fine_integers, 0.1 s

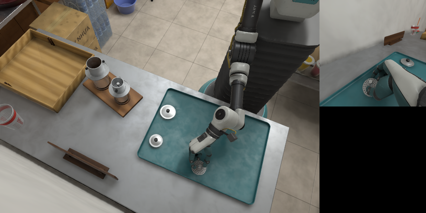R 678 -266 37, 61 19 -77, 36 -93 6, 15, tips 15 26 124, 15 68 125, 6 44 74, -10 41 66, -22 39 60. Base. Camera 902 -380 943, -44 -10 -89, -21 98 0
67783,-26624,3661,-28396,-5513,-10314,1509,1503,2570,12431,1539,6792,12508,620,4367,7414,-981,4066,6604,-2165,3942,5971,0,0,0

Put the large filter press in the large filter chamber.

67781,-26633,3665,-28396,-5512,-10307,862,1503,3070,12431,1538,6392,12508,606,4381,7387,-986,4082,6525,-2135,3942,5918,1,11,0
